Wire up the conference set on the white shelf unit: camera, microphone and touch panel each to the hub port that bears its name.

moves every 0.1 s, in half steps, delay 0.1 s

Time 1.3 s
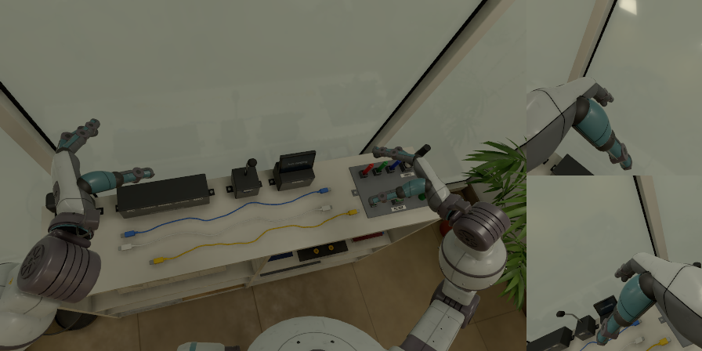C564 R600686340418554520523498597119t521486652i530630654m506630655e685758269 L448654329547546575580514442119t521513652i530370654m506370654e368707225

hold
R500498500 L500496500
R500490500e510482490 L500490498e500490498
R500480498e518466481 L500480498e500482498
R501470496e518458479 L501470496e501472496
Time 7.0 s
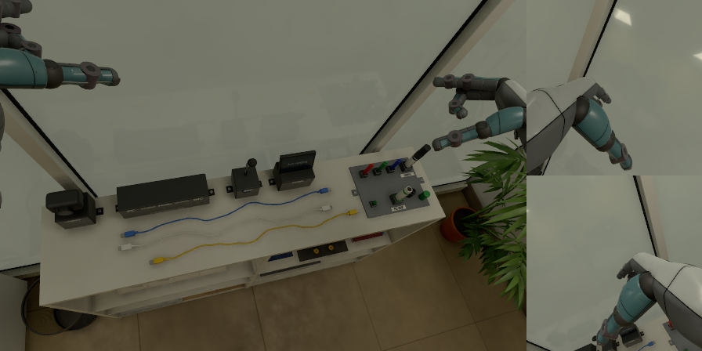C564 R600617340418553520523499597087t521486652i522629653m508558605e691675246 L448584329547546576580514442085t521514652i522371653m509446593e371606194

hold
hold
R507512497505496493500i499495501 L498524502493504505500t500499500i500505501
R513526496511490486500t500504501i499489502 L495550503486510512500t500496501i500511502
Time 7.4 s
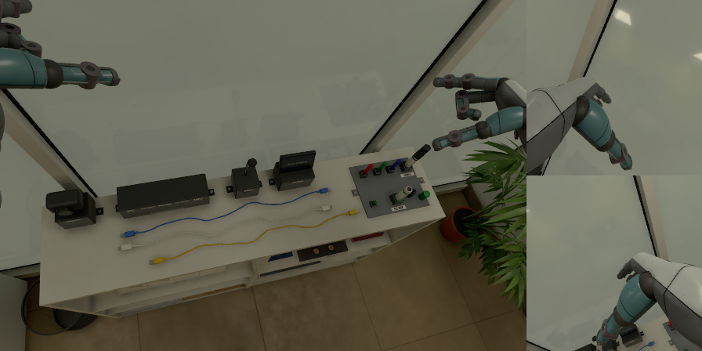C564 R600617340418554520523498597085t521486652i522629653m509555593e691675246 L448585329547546575580514442085t521514652i522371653m509446593e371606194

R515542495514484480500t500507502i500486502 L493570503481512517500t500493502i500513502
R515548495516482476500t500510501i500487501 L494578501478512521500t500491501i500513501
R517556493519482475500t500511500i500489500 L496588497478514522500t500489500i500511500
R520562491519480473500t500510500i500489500 L497594493477516524500t500489500i500511500
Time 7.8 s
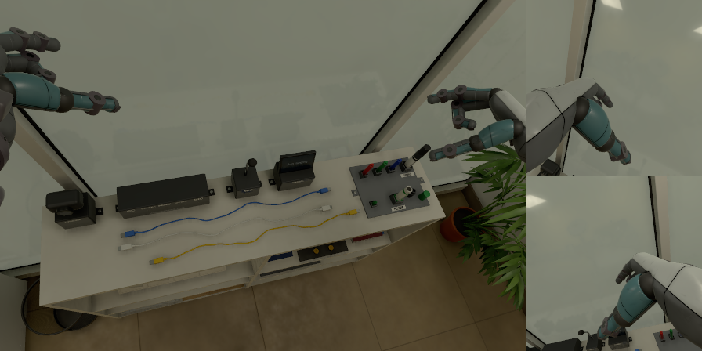C564 R604627339425564518510485598068t522495654i521613655m509555593e693677240 L446601329546562563573515433068t522505654i522387655m509446593e369613196

R518568491519480473500t500510500i500489500 L498598489475516526500t500490500i500511500e495526503
R514572492519480473500t500510500i500489500 L496598487475514526500t500490500i500511500e504470476
R514576490521482473500t500511500i500490500 L497596483477514526500t500490500i500511500e506456468
R514582490519482473500t500510500i501490500 L500602480475516528500t500490500i500510500
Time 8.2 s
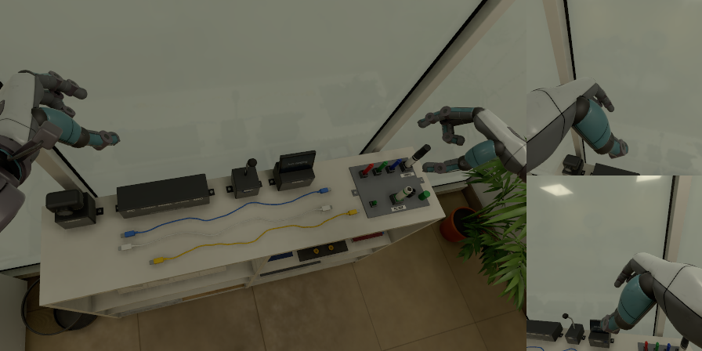C564 R608642337437575518492471595048t522508653i521599655m509555593e696681231 L445623326539580546562515423048t522492653i522401655m509446593e368618196

R510582492521482473500t499510500i500495500 L500600478477516528500t500490500i501511500
R507586495521482473500t500510500i501495500 L500602480479514529500t500490500i501511500
R503594496519484471500t500510500i500497500 L500602478479514529500t499490500i500505500
R502594498521484471500t500502500i500495500m500500499 L500602476479514529500t500490500i500505500
